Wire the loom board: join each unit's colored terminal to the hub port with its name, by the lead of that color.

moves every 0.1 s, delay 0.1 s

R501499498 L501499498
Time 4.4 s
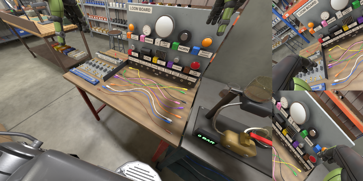C547 R558521338500600499528501596096t515488623i521606624m504606625r487607622l472604602e600512271 L450529341500600499472499404096t515512623i521394624m504394625r487393622l472396602e387506272 E516547

Lm500502500
Li498500500m500519499r500511501l500502501
Li496500500m500544485r500542494l502524507
Li495500500m501554462r502563467l506554496
Lm502540457r503550448l507560468
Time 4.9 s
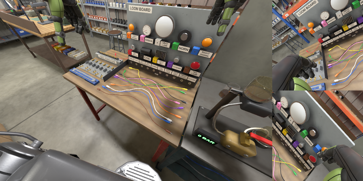C547 R558521338500600499528501596096t515488623i521606624m504606625r487607622l472604602e600512271 L450529341500600499472499404080t515512623i517394624m504440608r488439612l474425609e387506272 E516547

Li498500500m502516470l505537455
Lm501504488l501510466
Lm500501494l500500486
Lm500500495r500499495l500499494
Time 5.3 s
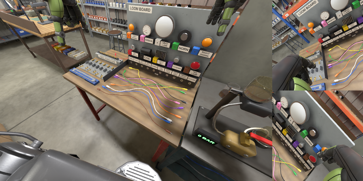C547 R558521338500600499528501596096t515488623i521606624m504606625r487607622l472604602e600512271 L450529341500600499472499404072t515512623i515395624m506456578r490461570l478462563e387506272 E516547

Rm500498500
Ri498500500m500481499r500489501l500498501 Lr500500498
Ri496500500m500456485r500458494l502476507 Lr500500499
Ri495500500m502446462r502437467l506446496
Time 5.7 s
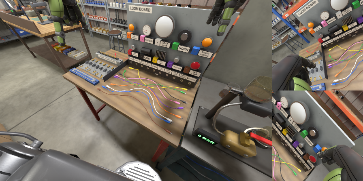C547 R558521338500600499528501596091t515488623i519605624m504583622r487589622l472597606e600512271 L450529341500600499472499404072t515512623i515394624m506456574r490460567l479461560e387506272 E516547

Rm502460457r503451448l507440468
Ri498500500m502483470l505463455
Rl501490466
Rm500499494l500500486
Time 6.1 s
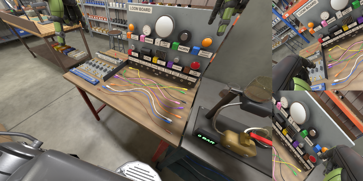C547 R558521338500600499528501596071t515488623i515605624m506543579r490540571l479538566e600512271 L450529341500600499472499404072t515512623i515394624m506456574r490460566l479461560e387506272 E516547

Rt500501500i500499500m500500495r500500495l500501494
R501502497500501501500t500512501i500489501
R500506495500502502500t500515501i500487501
R500508493501504504500t500513499i500485495
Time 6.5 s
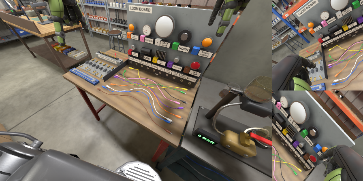C547 R558523338499600499530502595056t515498624i515595625m506543574r490540566l479539560e601513270 L450529341500600499472499404072t515512623i515394624m506456574r490460566l479461560e387506272 E516547

R501508492501507507500t500511493i500486487
R502509492501510509500t501513484i501487483
R501511492502513511500t501510485i501490489
R501512491502514513500t501510489i501490495
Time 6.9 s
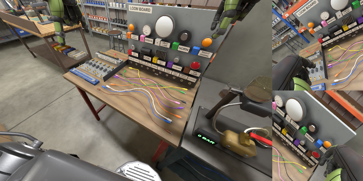C547 R557528335484599503545505589029t517516609i516575608m506543574r490540566l479539560e605516268 L450529341500600499472499404072t515512623i515394624m506456574r490460566l479461560e387506272 E516547

R500512490502514513500t501511496i501490499
R500511490502514513500t500508499i500495500
R500512491501514513500t500508500i500495500
R500512491501513513500t500500499i501496498m500500499r500501499l500500499
